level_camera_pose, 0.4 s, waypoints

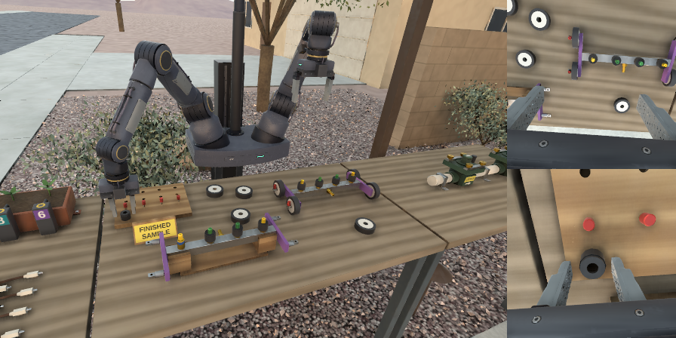R -390 596 770, 0 100 0, 93 0 37, 46. L 207 234 963, 0 100 0, 94 0 35, 110. Base. Camera 641, 3 47 88, 100 -6 0
R403649442500600500593500537046 L552558491500600500594500535110 B500500500

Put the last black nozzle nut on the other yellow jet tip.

R403652442500600500593500537046
